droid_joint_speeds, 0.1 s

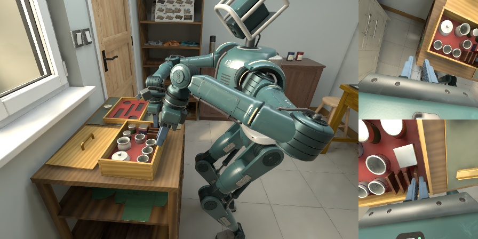R joints 83 6 -90 85 -97 88 86, 436 48 88, 0 0 -100, -13 -99 0, 6. L joints 112 89 -95 125 -92 88 -144, 387 378 232, 34 0 -94, -1 -100 -1, 26. Torso joints 328. Base. Camera 338 880 578, -2 -87 -49, -100 1 1

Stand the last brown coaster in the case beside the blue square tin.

[-0.04, -0.01, -0.03, -0.02, -0.04, -0.04, -0.01, 1.00, 0.00, 0.00, 0.00, 0.00, 0.00, 0.00, 0.00, 0.76, 0.000, 0.000, 0.000, 0.00]
